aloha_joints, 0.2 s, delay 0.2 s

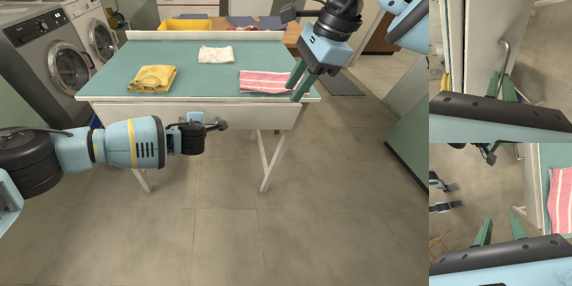R joints 138 36 -83 84 -79 94 -41, 604 -185 928, 9 18 -98, 100 0 9, 36. L joints 114 17 -101 83 17 -63 2, 722 56 717, 85 -1 -52, -52 0 -85, 10. Torso joints 251. Base. Head 0 48. Camera 240 0 1148, 67 0 -74, 0 -100 0
[1.993, 0.300, -1.756, 1.451, 0.304, -1.103, 0.044, 0.09, 2.410, 0.634, -1.443, 1.460, -1.380, 1.642, -0.713, 0.33, 0.251, 0.000, 0.000, 0.000, 0.001, 0.839]

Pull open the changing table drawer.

[1.986, 0.329, -1.759, 1.548, 0.290, -1.167, 0.061, 0.00, 2.411, 0.635, -1.442, 1.463, -1.380, 1.642, -0.711, 0.33, 0.251, 0.000, 0.000, 0.000, 0.001, 0.840]
